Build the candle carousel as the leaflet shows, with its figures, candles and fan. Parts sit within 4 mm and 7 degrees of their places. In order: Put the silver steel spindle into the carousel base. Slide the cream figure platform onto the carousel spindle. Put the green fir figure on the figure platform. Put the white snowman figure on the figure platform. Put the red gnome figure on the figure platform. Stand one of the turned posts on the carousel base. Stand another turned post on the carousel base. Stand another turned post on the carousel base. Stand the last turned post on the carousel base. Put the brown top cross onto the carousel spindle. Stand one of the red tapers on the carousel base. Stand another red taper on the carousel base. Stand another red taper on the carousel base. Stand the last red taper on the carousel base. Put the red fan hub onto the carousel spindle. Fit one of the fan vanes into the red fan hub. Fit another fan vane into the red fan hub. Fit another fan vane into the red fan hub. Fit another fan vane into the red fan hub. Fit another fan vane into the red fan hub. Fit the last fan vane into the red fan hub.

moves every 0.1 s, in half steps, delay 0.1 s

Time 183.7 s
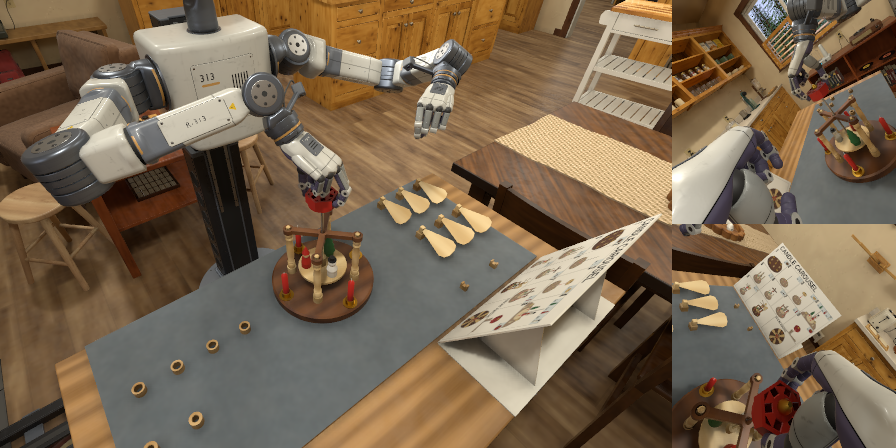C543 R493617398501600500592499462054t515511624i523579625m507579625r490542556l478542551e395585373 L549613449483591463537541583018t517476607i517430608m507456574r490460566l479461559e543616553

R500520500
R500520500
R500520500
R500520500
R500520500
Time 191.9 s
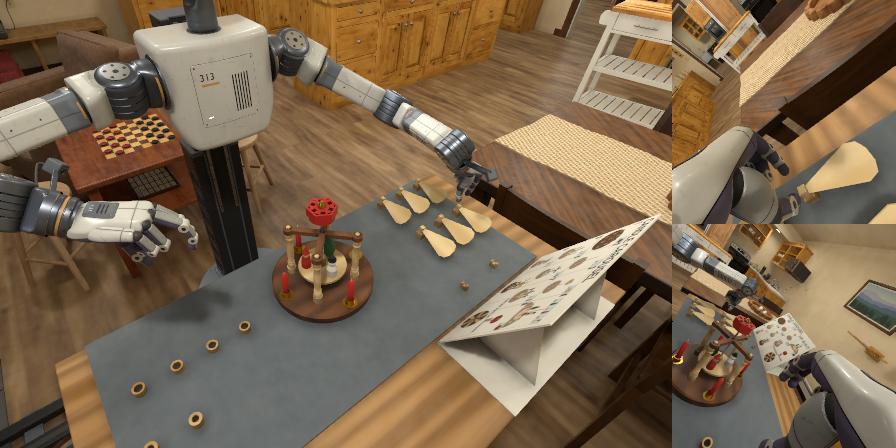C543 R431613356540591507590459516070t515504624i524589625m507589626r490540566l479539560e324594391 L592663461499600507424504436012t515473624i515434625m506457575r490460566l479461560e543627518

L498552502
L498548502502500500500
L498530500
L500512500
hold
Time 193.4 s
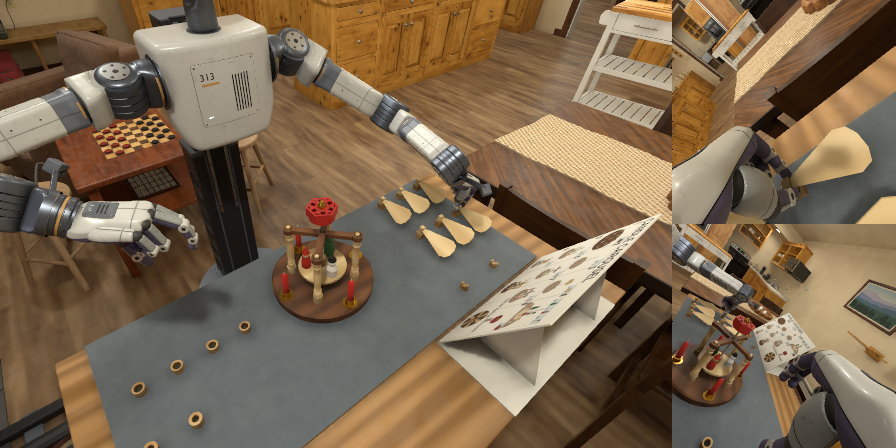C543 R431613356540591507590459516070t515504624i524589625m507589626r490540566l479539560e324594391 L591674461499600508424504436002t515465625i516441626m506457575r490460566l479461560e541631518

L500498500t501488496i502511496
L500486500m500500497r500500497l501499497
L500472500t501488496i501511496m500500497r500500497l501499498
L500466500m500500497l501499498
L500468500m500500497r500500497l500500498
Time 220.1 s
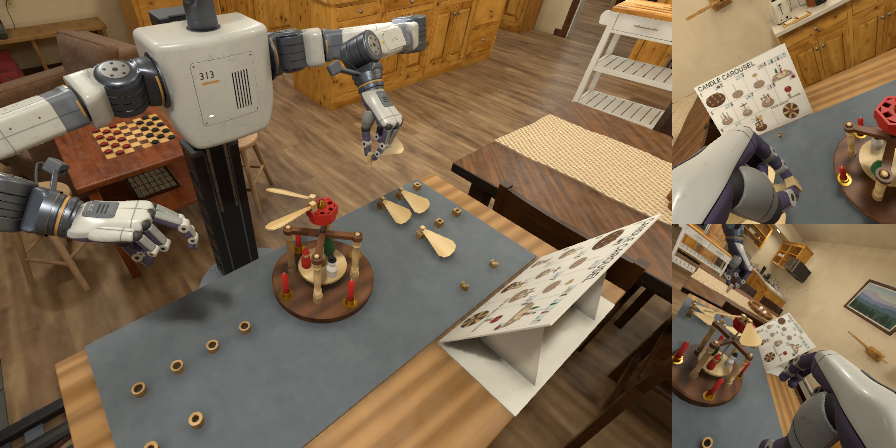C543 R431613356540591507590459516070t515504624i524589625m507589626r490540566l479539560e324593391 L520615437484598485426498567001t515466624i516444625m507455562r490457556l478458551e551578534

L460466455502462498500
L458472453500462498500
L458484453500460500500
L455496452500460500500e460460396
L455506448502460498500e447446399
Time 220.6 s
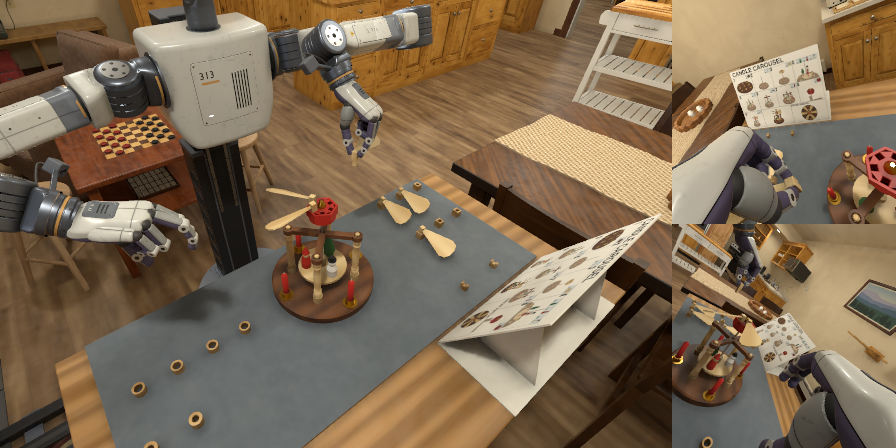C543 R431613356540591507590459516070t515504624i524589625m507589626r490540566l479539560e324593391 L510607425492598481407499537001t515466624i516444625m507455562r490457556l478458551e546567505

L454512446502462498500e436438405
L455516448502462498500e427440413
L455518448502460500500e420446416
L455518450500462500500e417456423
L463514457500468500500e430476437
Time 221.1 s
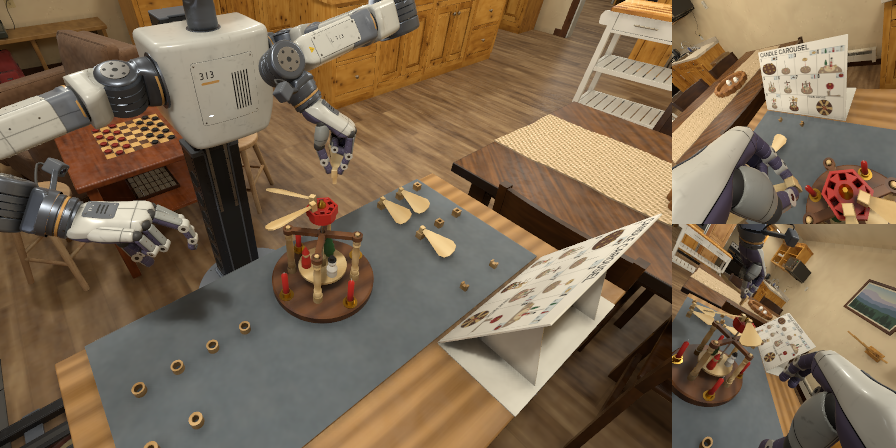C543 R431613356540591507590459516070t515504624i524589625m507589626r490540566l479539560e324593391 L498611412500598481400501501001t515466624i516444625m507455562r490457556l478458551e529553480

L471510467500476498500
L484506483500486500500
hold
hold
hold
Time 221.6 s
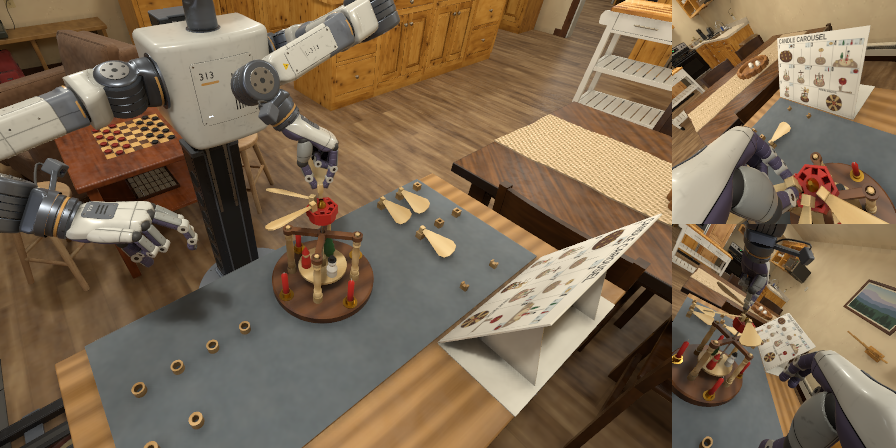C543 R431613356540591507590459516070t515504624i524589625m507589626r490540566l479539560e324593391 L492613404504598482402501483001t515466624i516444625m507455562r490457556l478458551e517550470

hold
L498502498501504496500
L498506498501506494500
L500514500
L502522500
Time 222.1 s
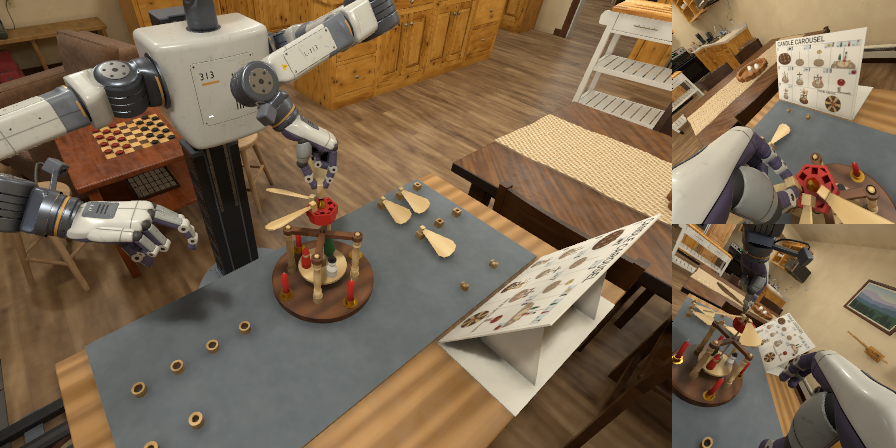C543 R431613356540591507590459516070t515504624i524589625m507589626r490540566l479539560e324593391 L492613405506598482401503485001t515466624i516444625m507455562r490457556l478458551e517550469

L502526502
L500524500
L500516500
hold
hold
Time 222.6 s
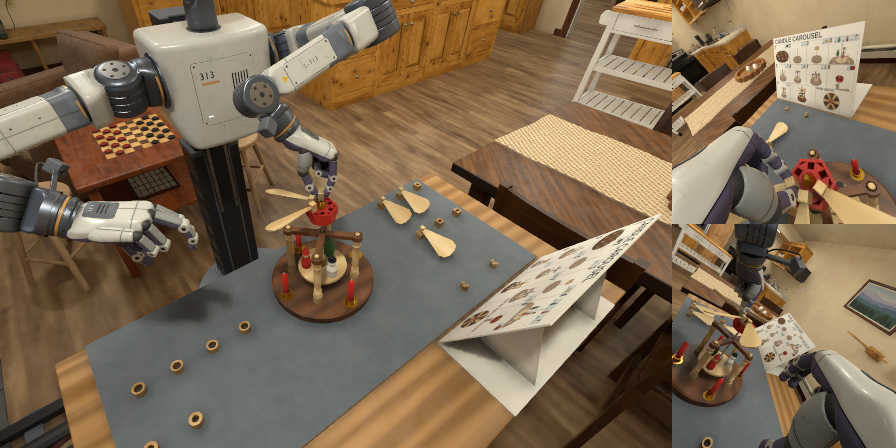C543 R431613356540591507590459516070t515504624i524589625m507589626r490540566l479539560e324593391 L492619405506598482401504485001t515466624i516444625m507455562r490457556l478458551e518553468

hold
hold
Lt501494498i501505498
Lt500499500i500501500
Lt500502500i500498500
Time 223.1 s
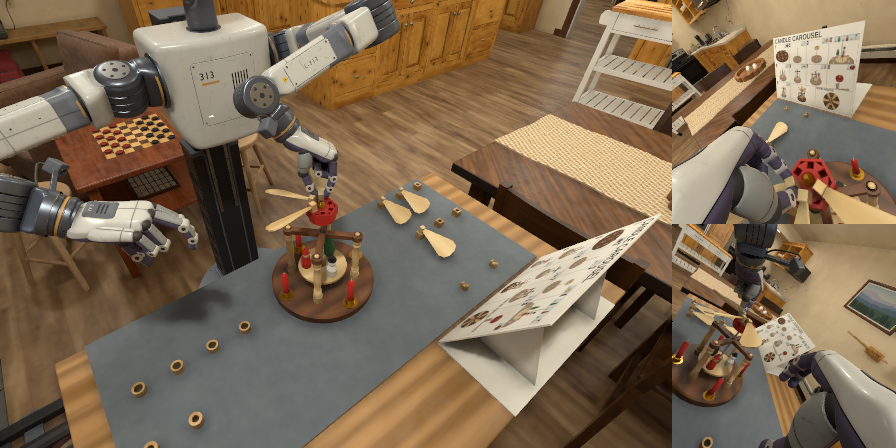C543 R431613356540591507590459516070t515504624i524589625m507589626r490540566l479539560e324593391 L492619405506598482401504485002t515466624i516443625m507455562r490457556l478458551e518553468

Lt500503500i500498500
hold
hold
L499488504502502500500
L498468513
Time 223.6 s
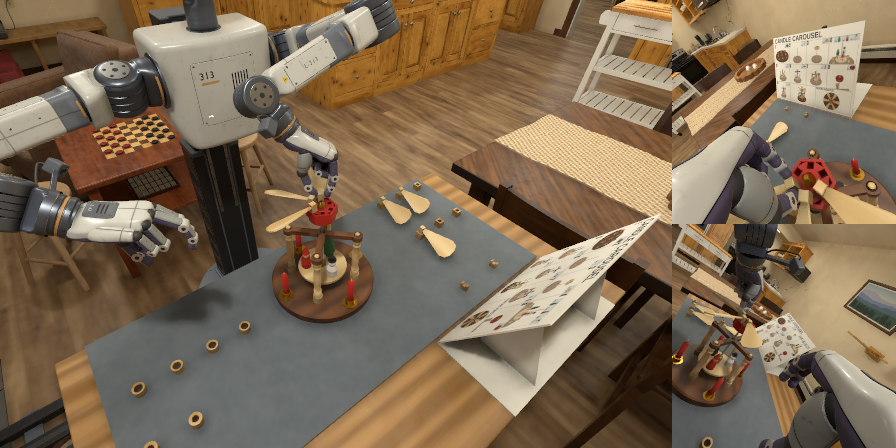C543 R431613356540591507590459516070t515504624i524589625m507589626r490540566l479539560e324593391 L492619405506598482401504486006t515469624i516441625m507455562r490457556l478458551e518553468

L502460522500506500500t500503500i499494500m500501504r500501504l500501503
L510470529498512500500i499493500
L523486534498522500500t500503501m500501508r500502507l501502506
L532494538500530502500m500500505e548490564
L537500541500536502500m500500504r500499503l500500503
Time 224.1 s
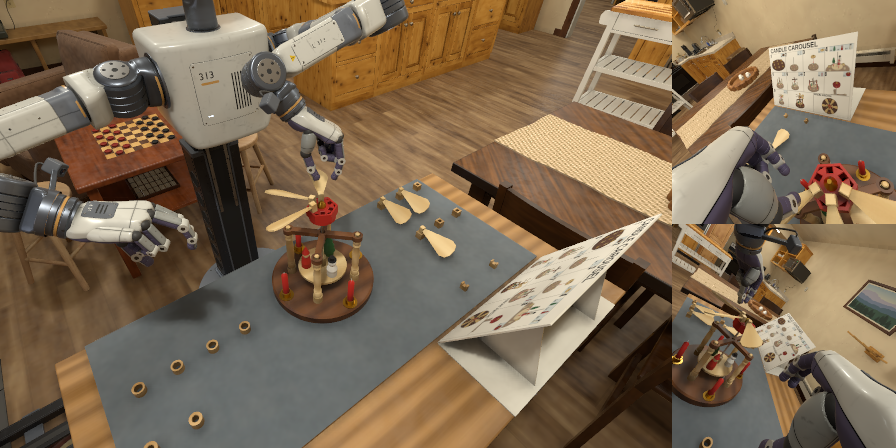C543 R431613356540591507590459516070t515504624i524589625m507589626r490540566l479539560e324593391 L495612411504598481400504498011t515472624i515434625m507456569r490459562l478460556e523549476

L538500545498538500500m500500502r500500502l500500502
L540502545498540500500m500500502r500500502
L540504545500540500500m500500502r500501503
L539510543500540502500m499500502r500500501l501500501
L537516541498538502500m499500502r500501501e545530599
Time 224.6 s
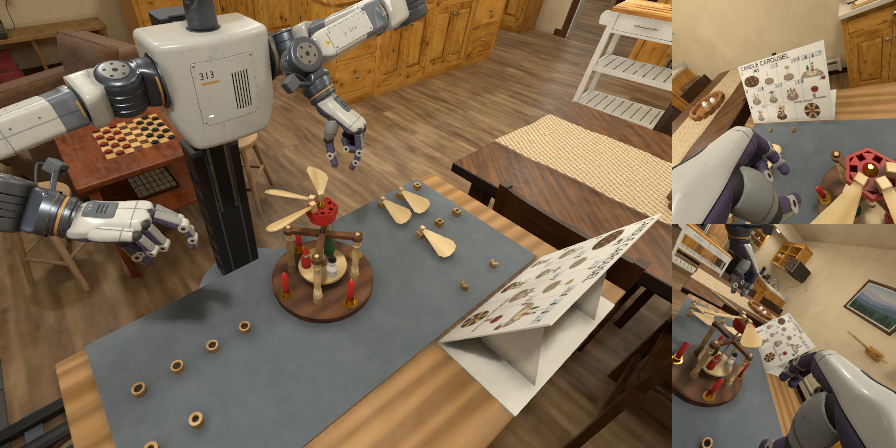C543 R431613356540591507590459516070t515504624i524589625m507589626r490540566l479539560e324593391 L505613423496598480406503533012t515472625i515434625m507456572r490459566l478461559e537551498

L535522540498538500500
L532526536498538500500m500500501
L532532536500538502500
L532532536500538502500
L532534536498538500500
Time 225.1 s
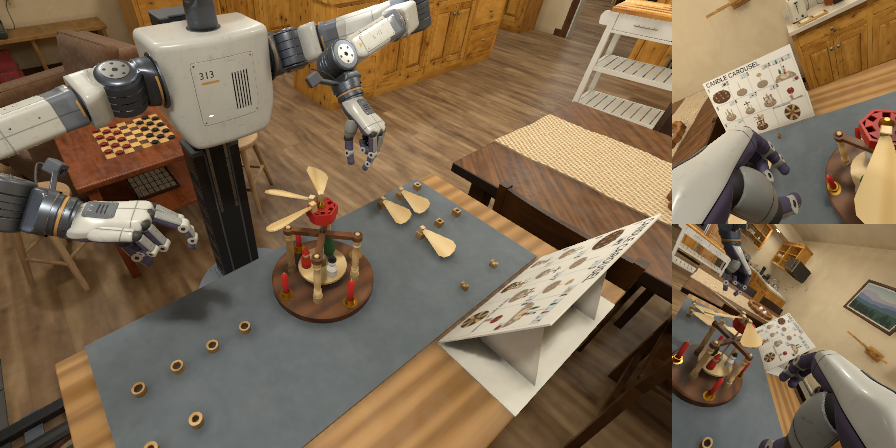C543 R431613356540591507590459516070t515504624i524589625m507589626r490540566l479539560e324593391 L513619433488598482423502563012t515472625i515434625m506457574r490460566l479461559e547562523

L534534536498538500500
L532536536498540500500
L532534534498540500500
L532536534498540502500
L533534534498538502500
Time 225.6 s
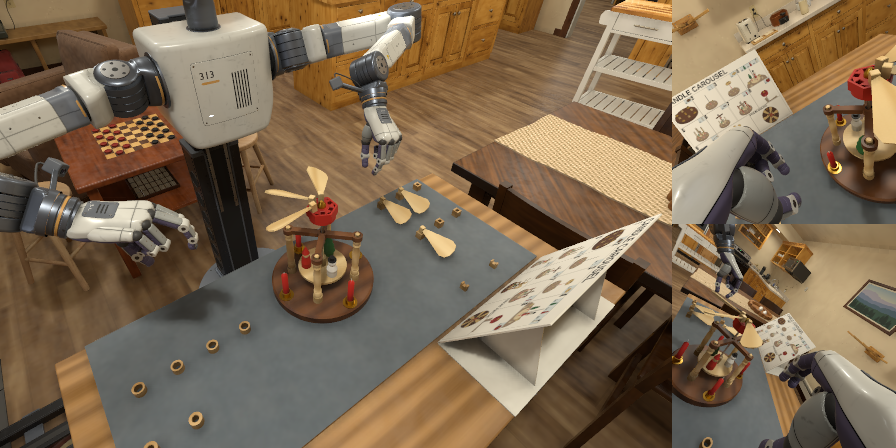C543 R431613356540591507590459516070t515504624i524589625m507589626r490540566l479539560e324593391 L521628442482597486449503586012t515472625i515434625m506457574r490460566l479461559e548576547

L534534536500538500500
L532532536500540500500
L532534534498540500500
L532536534498538500500
L532536534498540500500
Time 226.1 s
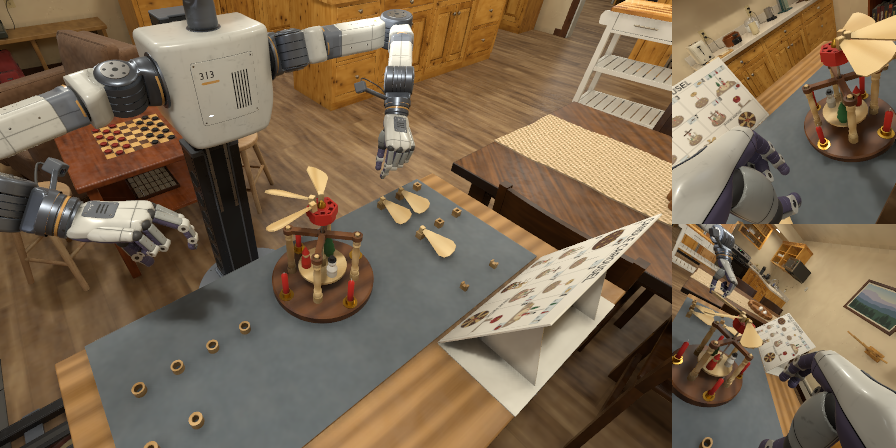C543 R431613356540591507590459516070t515504624i524589625m507589626r490540566l479539560e324593391 L530637452477597492482503598012t515472625i515434625m506457574r490460566l479461559e544583561

L532534534498540500500
L532534534500540500500
L530534535500540500500
L530534535498540500500
L532534534498540500500e505500487
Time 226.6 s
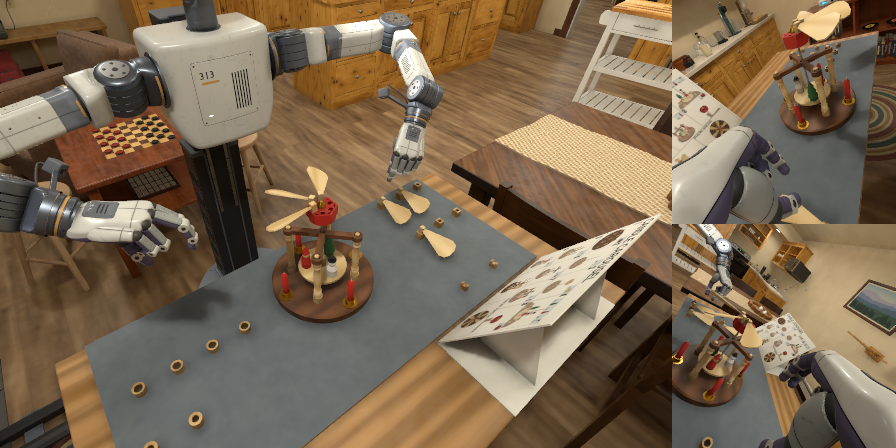C543 R431613356540591507590459516070t515504624i524589625m507589626r490540566l479539560e324593391 L538646461475597500517504598012t515472625i515434625m506457574r490460566l479461559e543587564

L532534534498540500500e508496478
L532534534500540500500
L532534534500540500500
L529534533500540500500
L530536535498540500500
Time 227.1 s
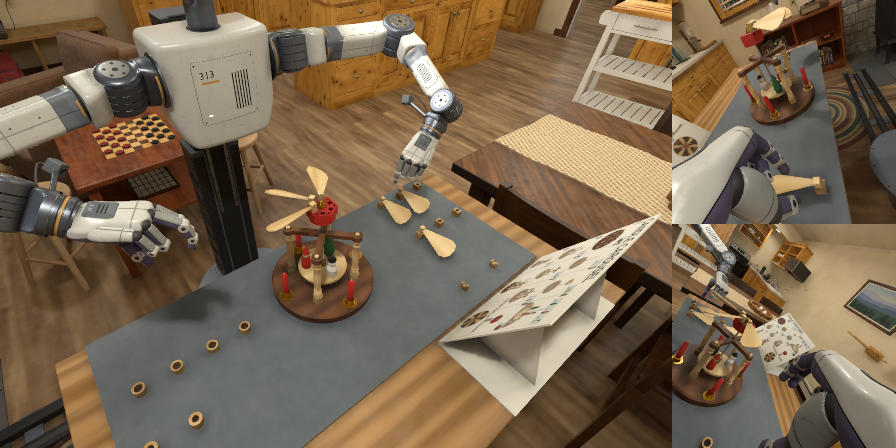C543 R431613356540591507590459516070t515504624i524589625m507589626r490540566l479539560e324593391 L546655471475597508551506586012t515472625i515434625m506457574r490460566l479461559e545587559

L530534535498538500500
L527530531500534500500
L522526526500528500500
L516518517500520500500
hold
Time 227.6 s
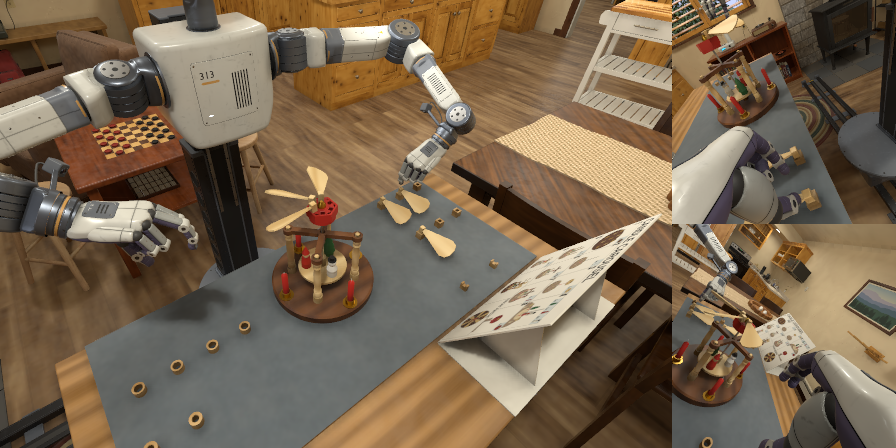C543 R431613356540591507590459516070t515504624i524589625m507589626r490540566l479539560e324593391 L553663479478597514574507567012t515472625i515434625m506457574r490460566l479461559e548589552

hold
hold
L496508499504500499500
L494518499507500496500
L494530501507500496500
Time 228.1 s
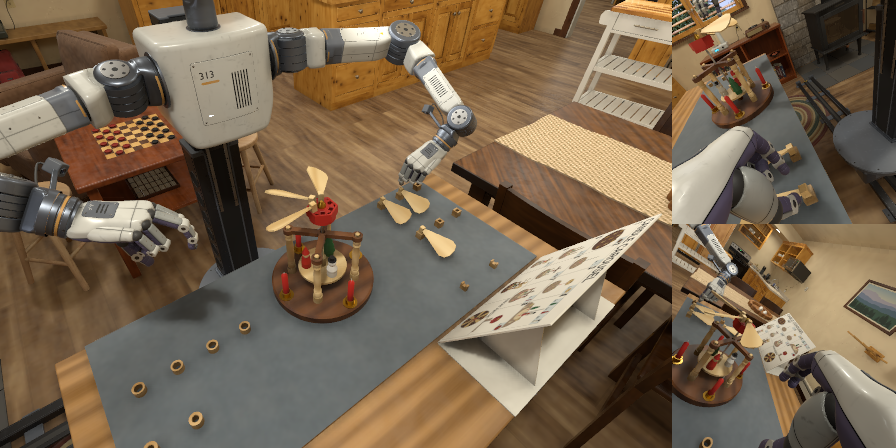C543 R431613356540591507590459516070t515504624i524589625m507589626r490540566l479539560e324593391 L553665479479596516575506565012t515472625i515434625m506457574r490460566l479461559e548590550

L495536503
L493540506e505504487
L495534505e502502491
L496520503
hold
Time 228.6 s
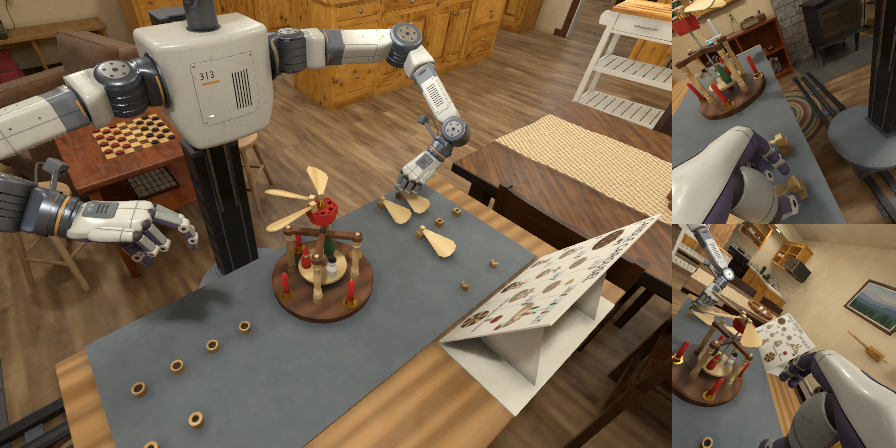C543 R431613356540591507590459516070t515504624i524589625m507589626r490540566l479539560e324593391 L552674480480596519575503566012t515472625i515434625m506457574r490460566l479461559e549591547

hold
Lt500494500i500505500
hold
Lt500494500i500505500
Lt500494500i500506500
Lt500494500
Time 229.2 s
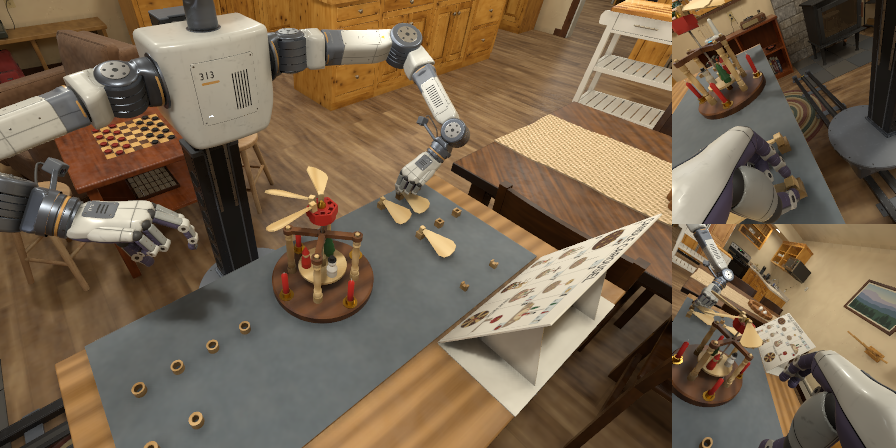C543 R431613356540591507590459516070t515504624i524589625m507589626r490540566l479539560e324593391 L552674480480596518575503566004t515467625i516438626m506457574r490460566l479461559e549591548

Lt500496500i501506500
Lt500496498i501504498
Lt500491497i501508497m500500498r500499498l500500499
Lt501486495i502512495m500500497r500500497l500500497
Ll501500497
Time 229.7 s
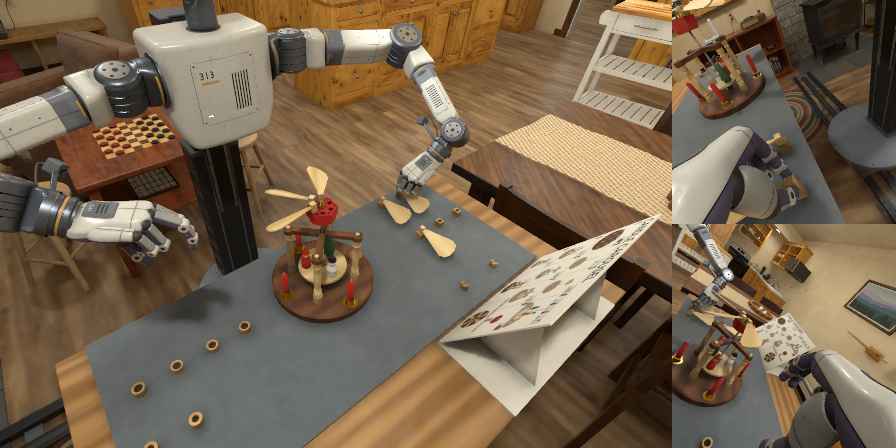C543 R431613356540591507590459516070t515504624i524589625m507589626r490540566l479539560e324593391 L552674480480596518575503566001t515465625i516441625m506456574r490460566l479461559e549591548

L500498500i502512496m500500497r500500497
L500486500m500500497r500500497l501499498
L500474500m500500497l500500498
L500468500m500500497r500500497l500500498
L500468500m500500497l500500498
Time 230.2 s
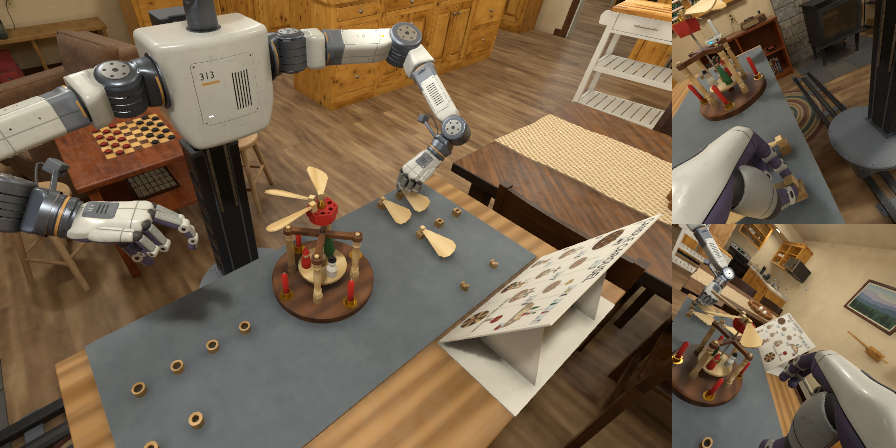C543 R431613356540591507590459516070t515504624i524589625m507589626r490540566l479539560e324593391 L552671480480596518575503566000t515464625i516442625m506456569r490460561l479460555e549590549

L500480500
Lm500500497r500499497l500499498
hold
hold
L489484486500492500500t502487496m500499498r500499499l500499499
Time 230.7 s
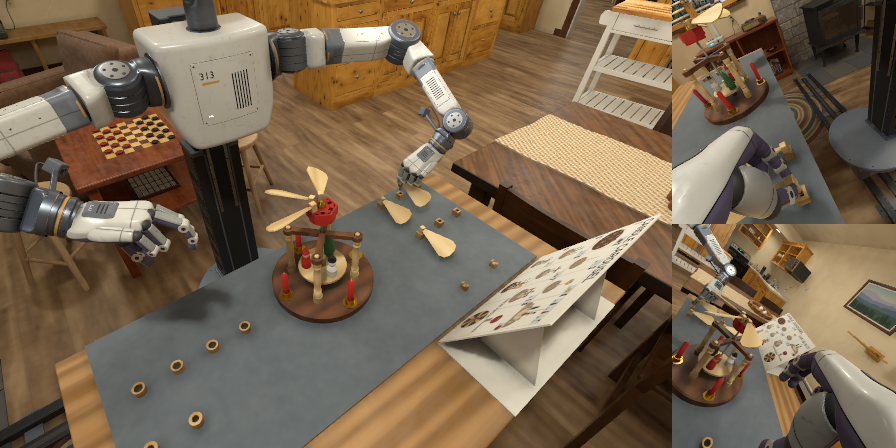C543 R431613356540591507590459516070t515504624i524589625m507589626r490540566l479539560e324593391 L552667480480596518575503566000t515464625i516442625m506456565r490459557l478459552e548589550

L478466470500482498500
L468450453500472498500
L460440445499466496500r500499499
L457434439497462496500
L454432436497460496500e494478511
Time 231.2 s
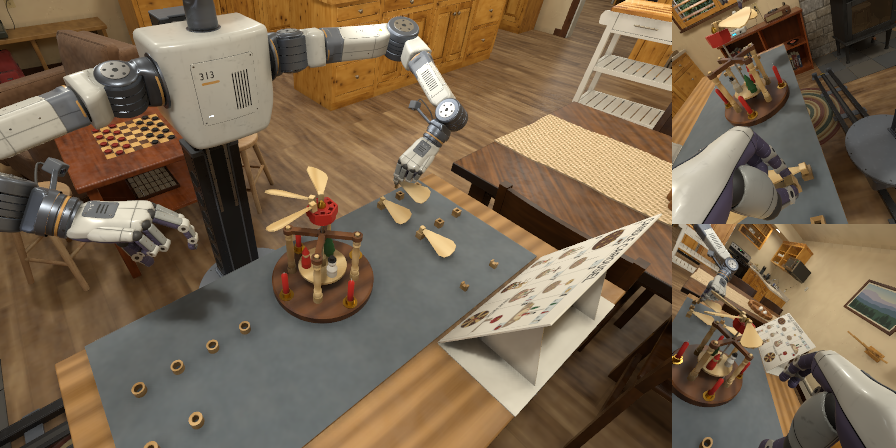C543 R431613356540591507590459516070t515504624i524589625m507589626r490540566l479539560e324593391 L545658472479597515562502578000t515463625i516442625m506455563r490458556l478458551e547587554

L455432438498460498500
L455432438498462498500
L457434437497460496500
L455432438497460496500
L455434440498460498500
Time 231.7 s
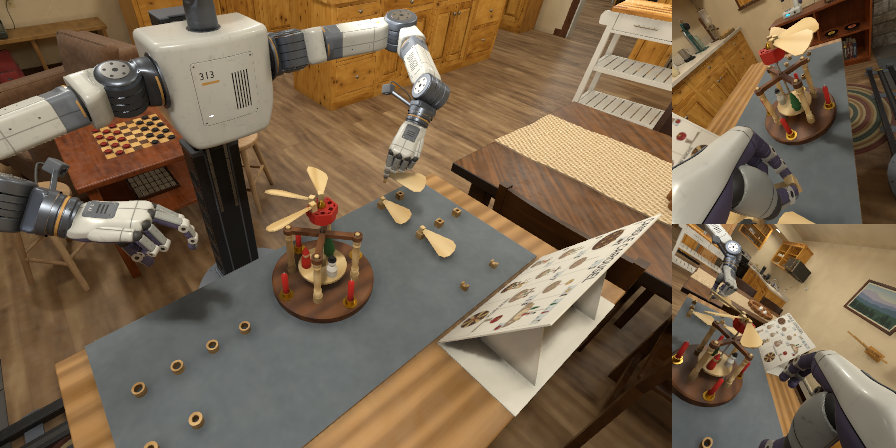C543 R431613356540591507590459516070t515504624i524589625m507589626r490540566l479539560e324593391 L534640455479598505531502595000t515463625i516442625m506455563r490458556l478458551e546582555

L455434438498462498500
L455434438499460496500e505448454
L455432438499460496500e501436447
L455432438498460498500e498434439
L454434436498460498500e492428432
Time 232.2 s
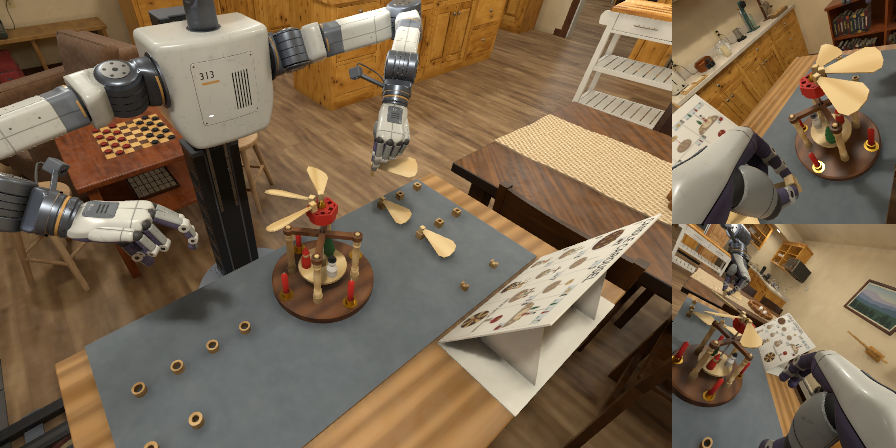C543 R431613356540591507590459516070t515504624i524589625m507589626r490540566l479539560e324593391 L522622438482598496497503600000t515463625i516442625m506455563r490458556l478458551e547570545

L454442436498460498500
L452452434497460496500
L449470431497460496500
L448488427497460496500
L446506423498460498500e457448378
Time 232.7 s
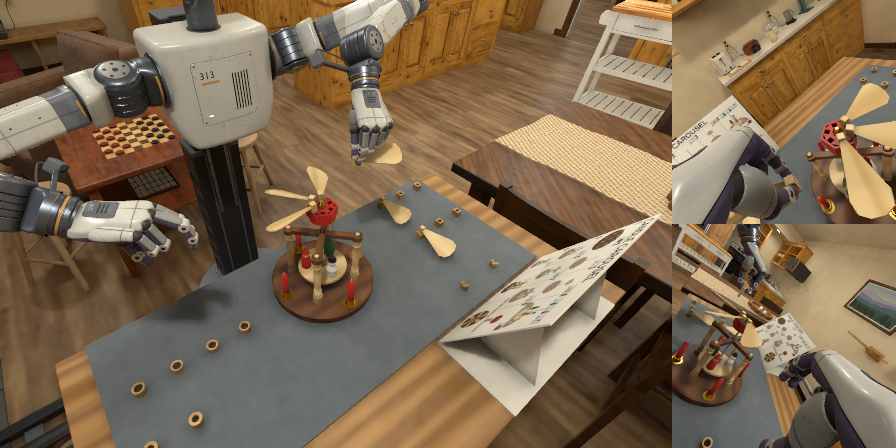C543 R431613356540591507590459516070t515504624i524589625m507589626r490540566l479539560e324593391 L510609421487599489463506593000t515463625i516442625m506455563r490458556l478458551e543552524

L446518425498462498500e449458378
L454522436498468498500
L464518452498476498500
L481510475500486498500
hold
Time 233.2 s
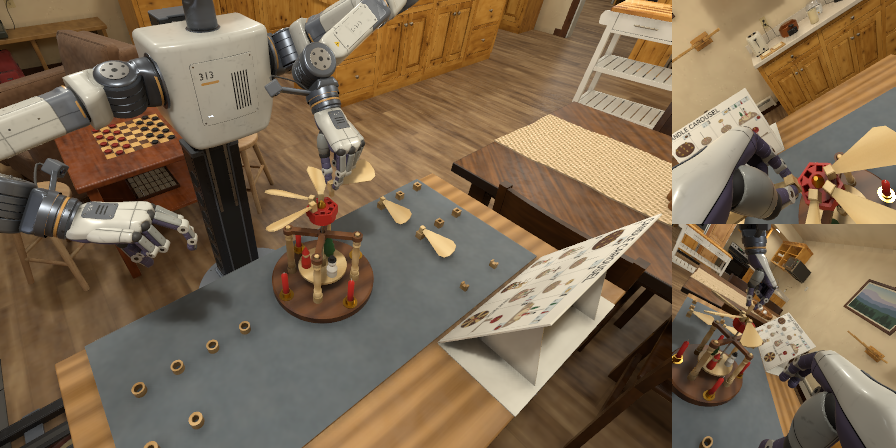C543 R431613356540591507590459516070t515504624i524589625m507589626r490540566l479539560e324593391 L497612403494599484437508577000t515463625i516442625m506455563r490458556l478458551e532544496

hold
hold
hold
L502504500500502500500
L502508500500504500500
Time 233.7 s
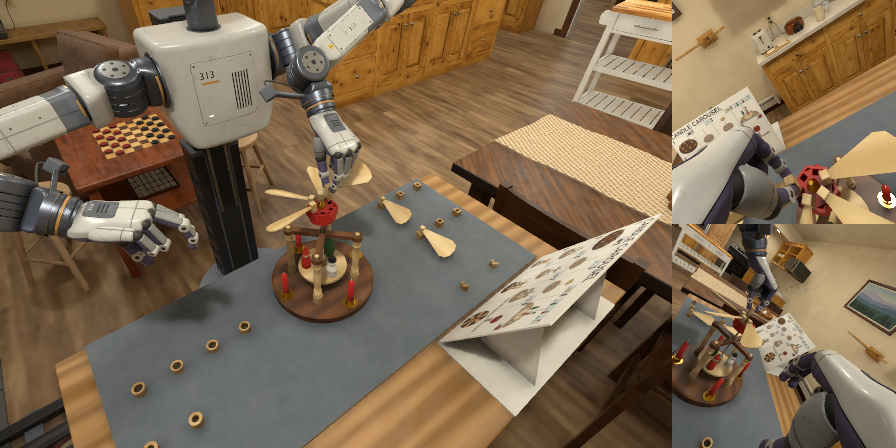C543 R431613356540591507590459516070t515504624i524589625m507589626r490540566l479539560e324593391 L496613402495599484435509576000t515463625i516442625m506455563r490458556l478458551e531544493

L502516502
L502522502
L502526500
L502526500
L500516500
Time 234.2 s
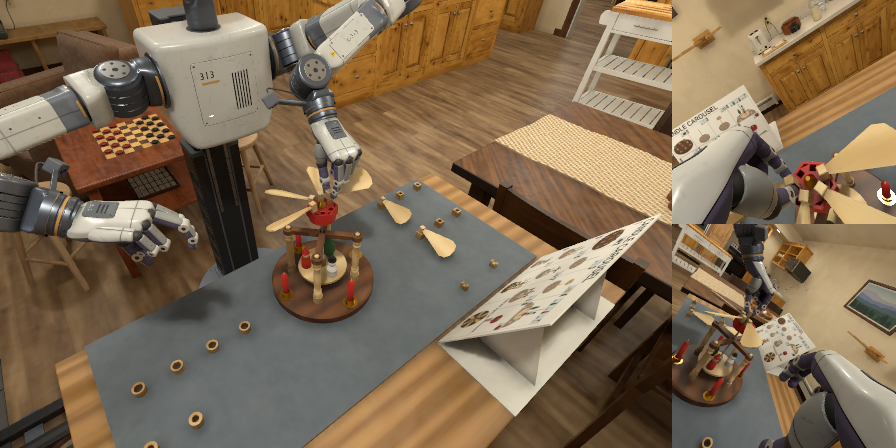C543 R431613356540591507590459516070t515504624i524589625m507589626r490540566l479539560e324593391 L497617402494599484436508577000t515463625i516442625m506455563r490458556l478458551e532546493

hold
L500500500
hold
hold
Lt502488496r499499500
Lt501494498i501506498
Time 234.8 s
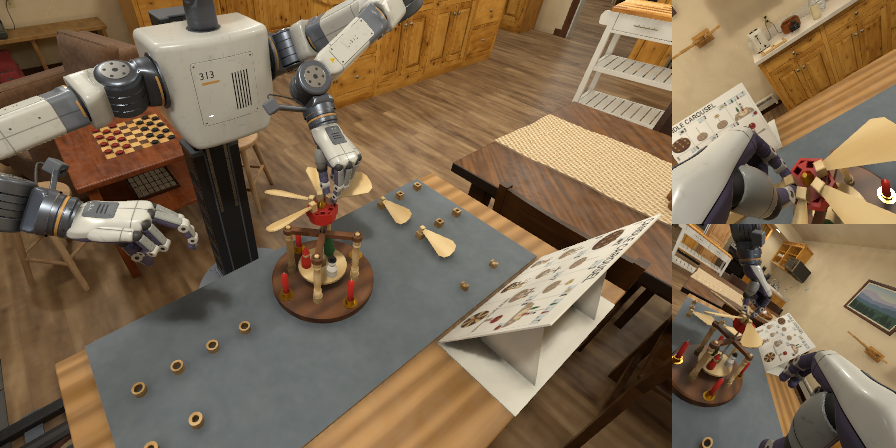C543 R431613356540591507590459516070t515504624i524589625m507589626r490540566l479539560e324593391 L497619402494599484436508577000t515463625i516442625m506455563r490458556l478458551e532547492

Lt500501500i500499500r500501500
Lt500502500i500497500r501501500
Lt500504500i499496500
hold
Li500499500
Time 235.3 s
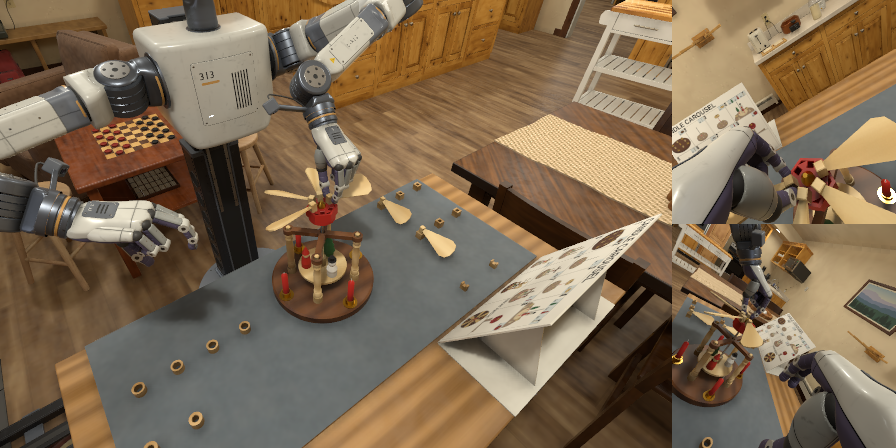C543 R431613356540591507590459516070t515504624i524589625m507589626r490540566l479539560e324593391 L497619402494599484436509577005t515467625i515438626m506455563r491458556l478458551e532547492

hold
hold
L505486505e500490512
L512464510500502500500e502482528
L524454516500508500500t500505500i499496500m500502503r499500503l500502504e512484547
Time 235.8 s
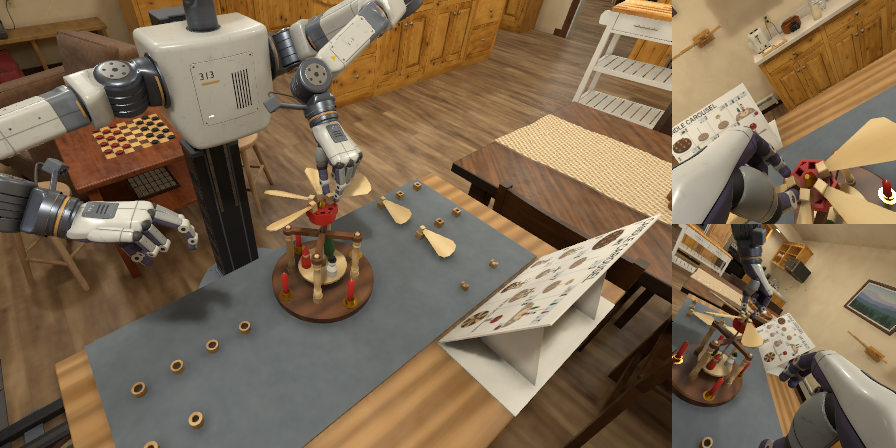C543 R431613356540591507590459516070t515504624i524589625m507589626r490540566l479539560e324593391 L498617403494599484436509577007t515468625i516438626m506455563r491458556l478458551e532546493

L535458521500516500500m500501504r499501503l500501503e522496559
L548466527500524500500m500501508r500501507l501502506e531510573
L559474531502532498500r500501505l501501504e537522582
L564486534502536498500m500500503r500501504l500500503e537532582
L562500532502538498500m500500502r500500502l500500502e534540575
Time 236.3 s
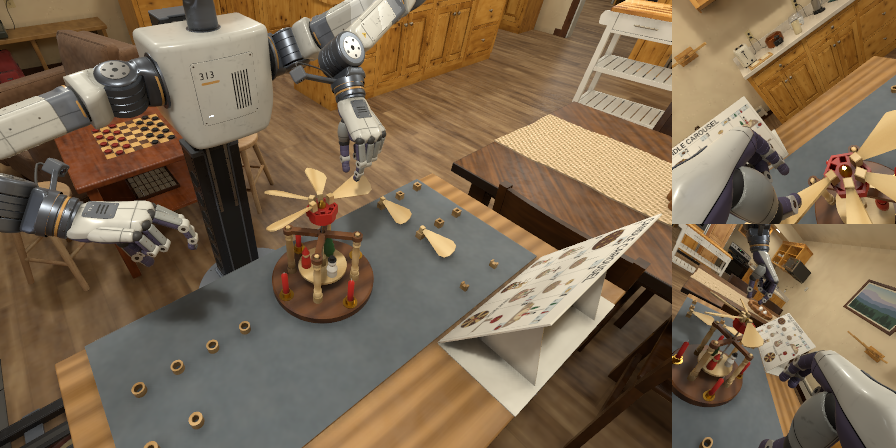C543 R431613356540591507590459516070t515504624i524589625m507589626r490540566l479539560e324593391 L509608409492599486453509588013t515473625i515433626m506457571r490460563l479461557e538547509

L559522531502538498500m500500502r500500502e531548563
L555538528502540498500r500500502e527552552
L552552526502540498500m500500502l501500501e525556544
L552560526502538498500m500500502e522558536
L550562525500538498500e518556529
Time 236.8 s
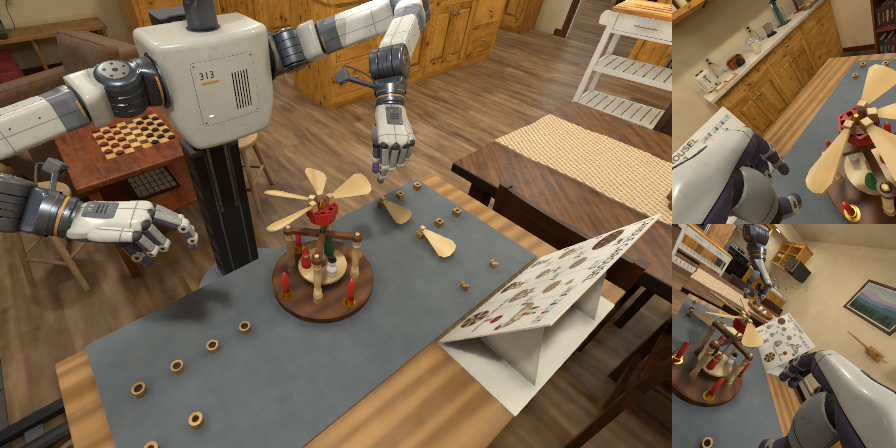C543 R431613356540591507590459516070t515504624i524589625m507589626r490540566l479539560e324593391 L524616417490599491486508599013t515473625i515433626m507457573r490460566l479461559e546559525

L550564525499538496500
L548562525501538496500
L548562527501540496500
L550562526502540498500
L550562525502538498500
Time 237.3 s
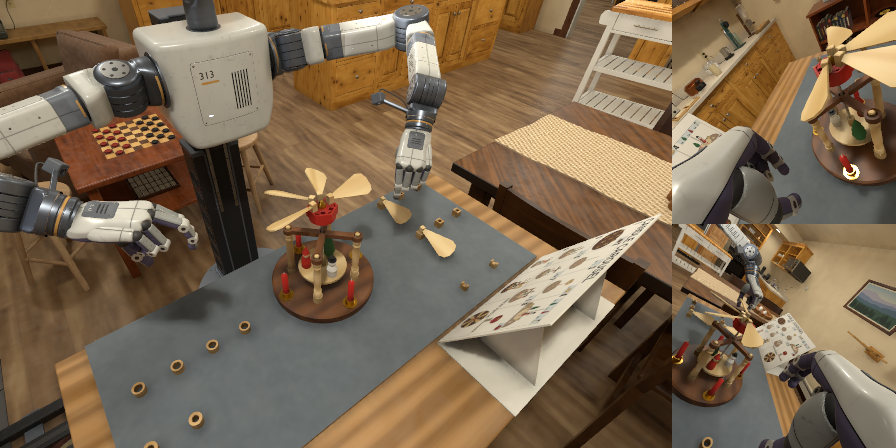C543 R431613356540591507590459516070t515504624i524589625m507589626r490540566l479539560e324593391 L537633424490599495521507598013t515473625i515433626m507457574r490460566l479461559e550574530

L548562525501538496500
L548562525499538496500
L548562525500540498500e502536481
L548562525502540498500e501530475
L550562525501538496500e501530465
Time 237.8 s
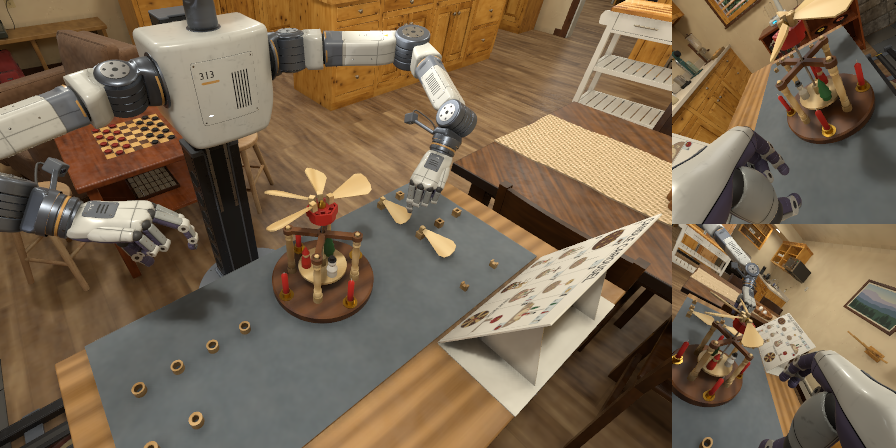C543 R431613356540591507590459516070t515504624i524589625m507589626r490540566l479539560e324593391 L550649431490600499553506585013t515473625i515433626m507457574r490460566l479461559e552586528

L548562525501538496500
L543554522501534496500
L534544518502528498500
L521526512500518498500
L509512504
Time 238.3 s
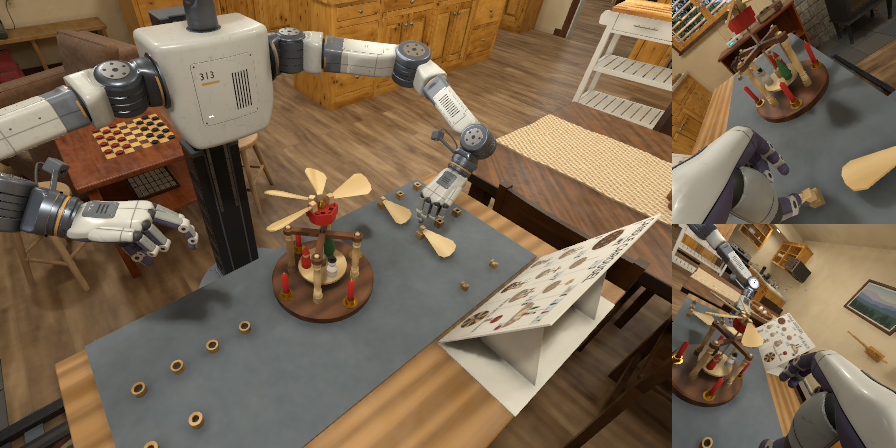C543 R431613356540591507590459516070t515504624i524589625m507589626r490540566l479539560e324593391 L561663437493600502575504566013t515473625i515433626m507457574r490460566l479461559e551594519

hold
hold
L500498500
L500504500
L500522502
L498540502502500500500
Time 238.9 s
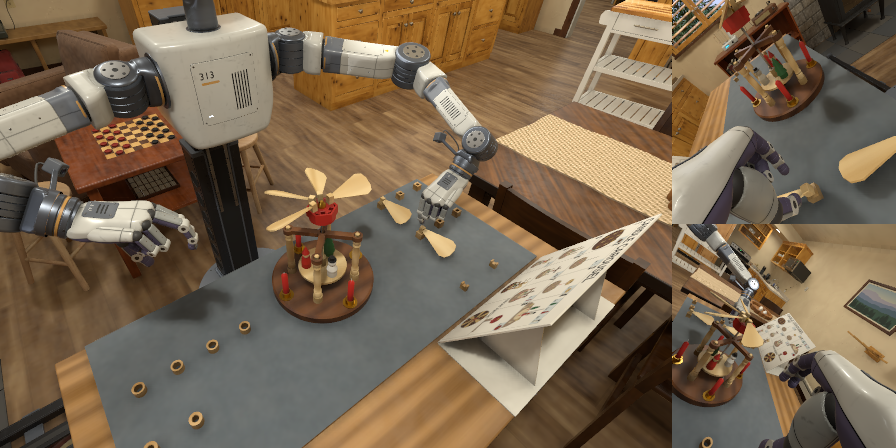C543 R431613356540591507590459516070t515504624i524589625m507589626r490540566l479539560e324593391 L561664437493600502576504565013t515473625i515433626m507457574r490460566l479461559e551595519

L498548502
L496546501500500502500
L498528500
hold
hold
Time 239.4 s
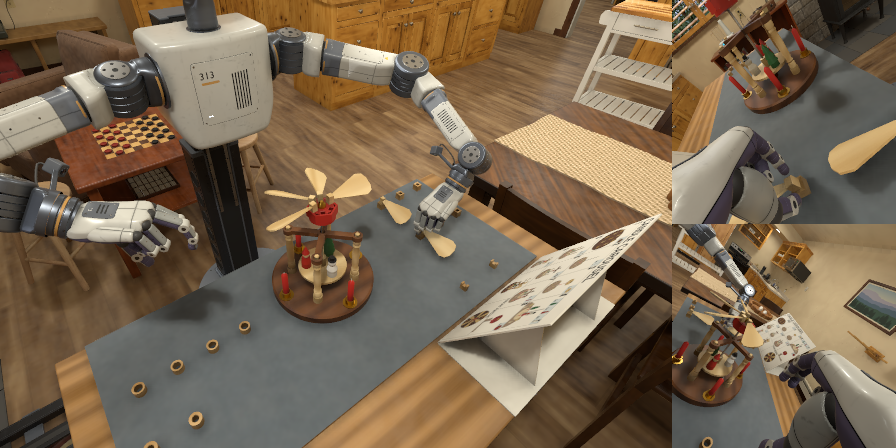C543 R431613356540591507590459516070t515504624i524589625m507589626r490540566l479539560e324593391 L561674437492600503576504565013t515473625i515433626m507457574r490460566l479461559e550601517

Lt500494500i501506500
hold
Lt500494500i501506500
Lt500495500i500506500
Lt500495500i500506500
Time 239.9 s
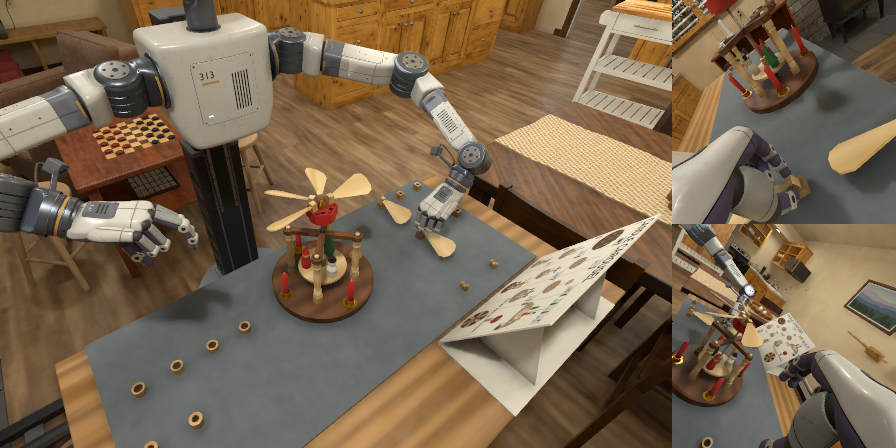C543 R431613356540591507590459516070t515504624i524589625m507589626r490540566l479539560e324593391 L561674437493600503576504565004t515467625i516440626m507457574r490460566l479461559e550601517

Lt500495500i501506500
Lt500496498i501505498
Lt501492497i502509497m500500498r500500498l500500499
Lt501487495i502513495m500500497r500500497l500500497
Lm500500497
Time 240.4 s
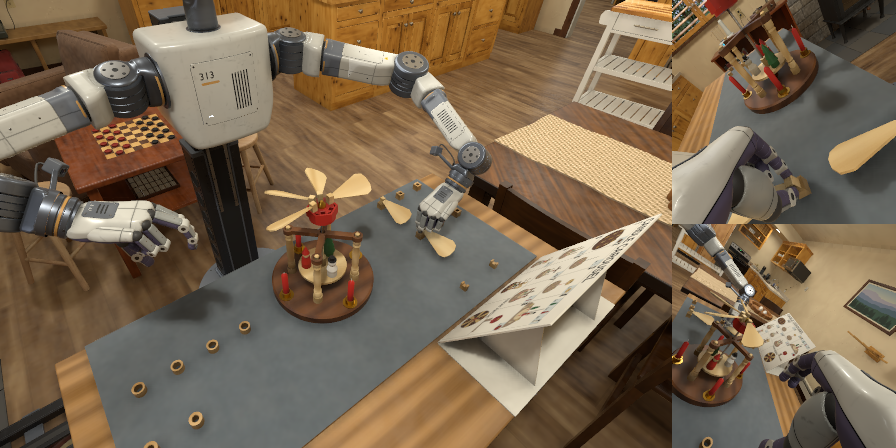C543 R431613356540591507590459516070t515504624i524589625m507589626r490540566l479539560e324593391 L561674437493600503576504565000t515465624i516442626m507457573r490460565l479461559e550601517

L500496500t501487496i502513495m500500497r500500497l501500497
L500484500m500500497r500500497l501499498e501484504
L500472500m500500497l501499498
L500466500m500500497r500500497l500500498
L500470500
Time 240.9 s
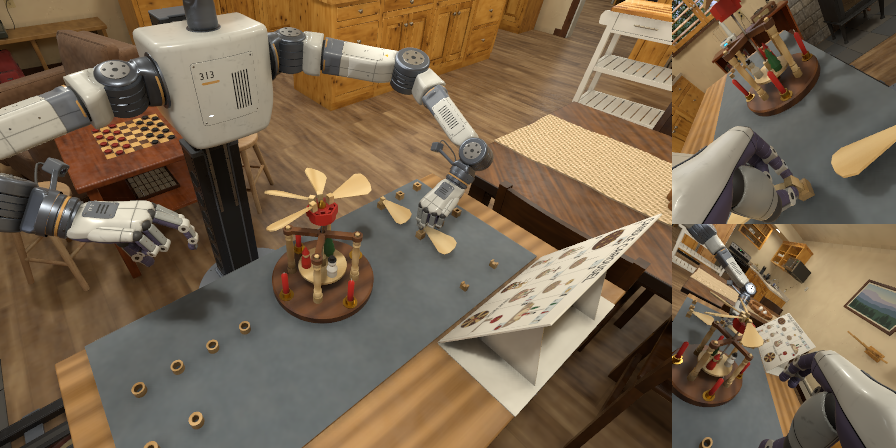C543 R431613356540591507590459516070t515504624i524589625m507589626r490540566l479539560e324593391 L561670437493600502576504565000t515465624i517443626m507457568r490460561l479460555e551598517

L500480500m500500497r500499497l500500498
hold
Lm500500497l500499498
Lt502487496m500499498r499499499
hold
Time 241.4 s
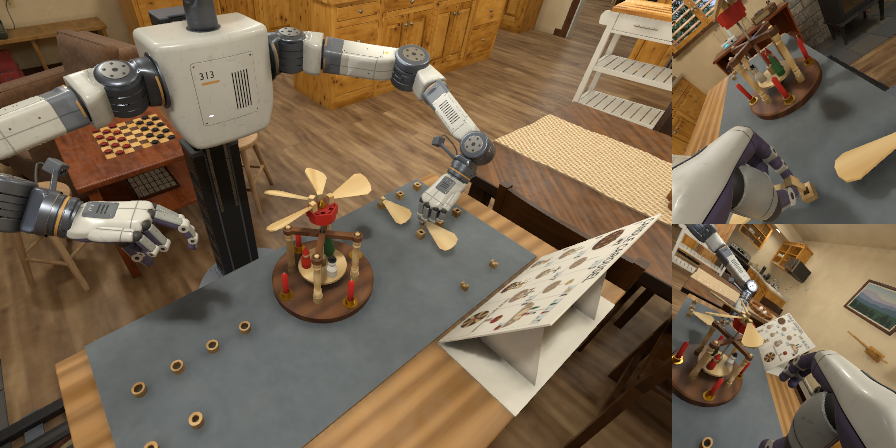C543 R431613356540591507590459516070t515504624i524589625m507589626r490540566l479539560e324593391 L561667437493600503576504565000t515465624i517443626m507456564r490459557l479460552e551597518

L493486493500502500500
L483466485500504498500m500499499r500499499l500499499
L468440474500508498500
L459420468498512498500e502460487
L451408461498514498500
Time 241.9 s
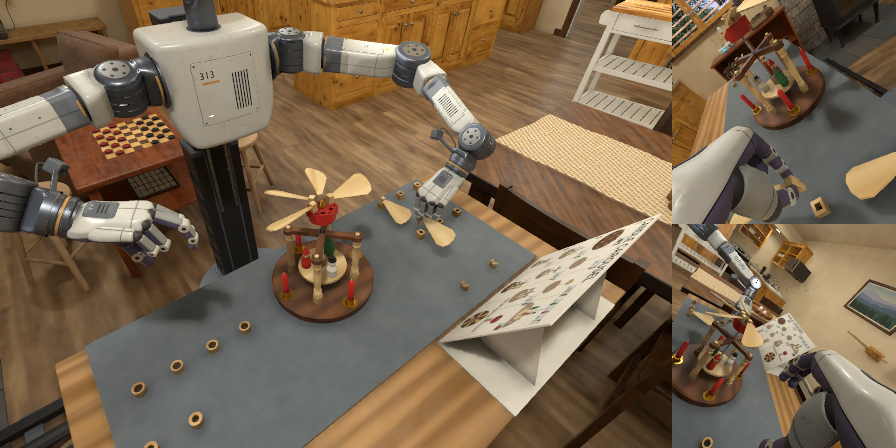C543 R431613356540591507590459516070t515504624i524589625m507589626r490540566l479539560e324593391 L556658433494600502579504562001t516465624i517443626m507455563r490458556l478458551e551594518

L449404461498514498500
L449404459498514498500
L451406461498514498500e493456467
L451406459498514498500e489454467
L449406459498512498500e488456462
